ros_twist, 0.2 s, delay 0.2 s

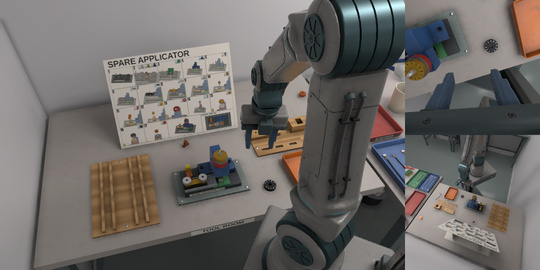R 245 -250 998, 1 1 -100, -91 -42 -1, 51. Base. Camera 102 371 1677, 31 -62 -72, -90 -43 -2

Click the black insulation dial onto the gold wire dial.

twist: {linear: {x: -0.034, y: -0.016, z: -0.226}, angular: {x: -0.02, y: 0.02, z: 0.00}}
gripper: {position: 0.051}
cmd_vel: {linear: {x: 0.000, y: 0.000}, angular: {z: 0.00}}
